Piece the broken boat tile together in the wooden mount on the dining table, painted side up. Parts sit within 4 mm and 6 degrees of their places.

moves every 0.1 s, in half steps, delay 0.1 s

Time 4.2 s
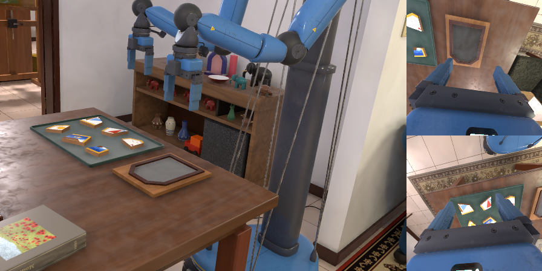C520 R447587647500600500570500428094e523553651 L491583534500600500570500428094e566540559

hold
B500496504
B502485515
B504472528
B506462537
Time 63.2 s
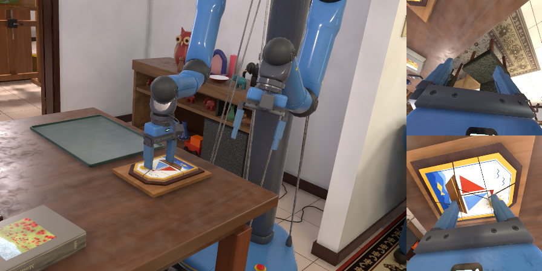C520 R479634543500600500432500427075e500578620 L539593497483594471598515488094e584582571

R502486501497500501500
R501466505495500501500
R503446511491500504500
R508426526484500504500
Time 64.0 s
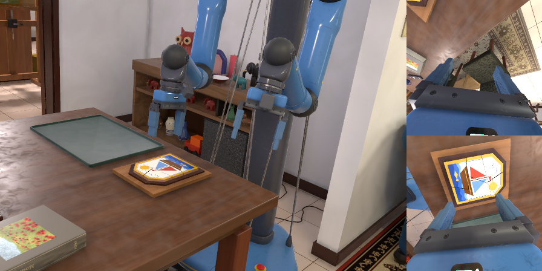C520 R481611552495598481432483429094e504583633 L539593497482594471598515488094e584582571

R504480516
R501494505499500502500
hold
hold
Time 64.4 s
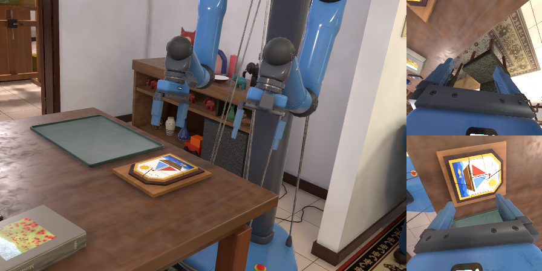C520 R482607556493597476432478430094e506584639 L539593497483594471598515488094e584582571

hold
hold
hold
hold
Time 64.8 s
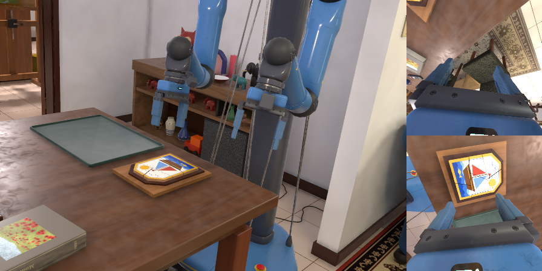C520 R482607556493597477432478430094e506584639 L539593497483594471598515488094e584582571

hold
hold
hold
hold
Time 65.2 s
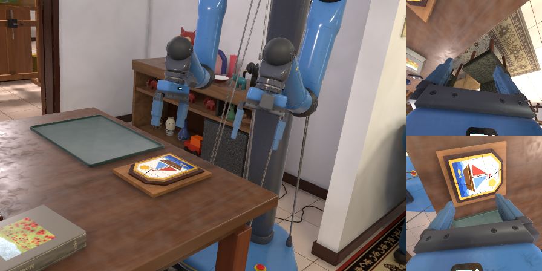C520 R482607556493597477432478430094e506584639 L539593497483594471598515488094e584582571

hold
hold
hold
hold
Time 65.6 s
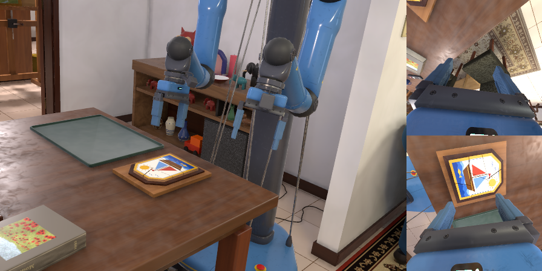C520 R482607556493597477432478430094e506584639 L539593497483594471598515488094e584582571

done
